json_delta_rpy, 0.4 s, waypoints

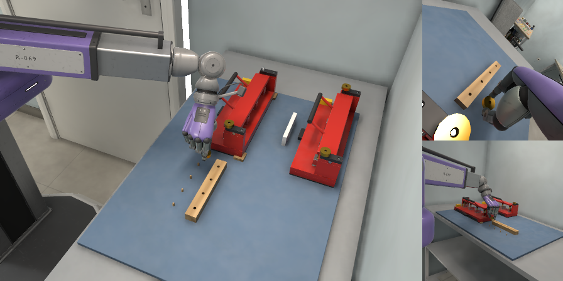R 629 211 72, -1 0 -100, 23 -97 0, 4, tips 15 28 122, 16 63 122, 7 31 73, -8 28 66, -17 30 57. Base. Camera 975 -431 820, -33 64 -69, 89 46 0

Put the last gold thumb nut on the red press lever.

{"arm": {"position": {"x": -4.2, "y": 43.7, "z": 58.0}, "rotation": {"roll": 0.1, "pitch": -0.6, "yaw": 30.1}, "grip": 0.00, "thumb": {"thumb_x": 1.0, "thumb_y": 11.8, "thumb_z": -3.5}, "index": {"index_x": 0.9, "index_y": -12.6, "index_z": -2.9}, "middle": {"middle_x": 0.0, "middle_y": 1.2, "middle_z": -2.8}, "ring": {"ring_x": 0.0, "ring_y": -0.1, "ring_z": -3.7}, "little": {"little_x": 0.2, "little_y": 0.7, "little_z": -0.3}}, "base": {"forward": 0.0, "left": 0.2, "turn_left": 0.0}}
